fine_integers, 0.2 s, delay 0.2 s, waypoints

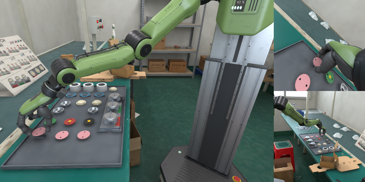R 658 -459 799, 2 -3 -100, 78 -62 3, 37, tips 15 21 125, 23 73 125, 6 73 125, -10 41 62. Base. Camera 819 56 1150, -74 -52 -43, -58 81 1
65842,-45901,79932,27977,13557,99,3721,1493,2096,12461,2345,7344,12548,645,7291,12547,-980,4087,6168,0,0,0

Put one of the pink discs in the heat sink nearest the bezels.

65844,-45920,80416,27959,13485,51,2309,1502,2452,12423,2301,7243,12517,645,7059,12498,-980,4095,6169,2,-1,-8
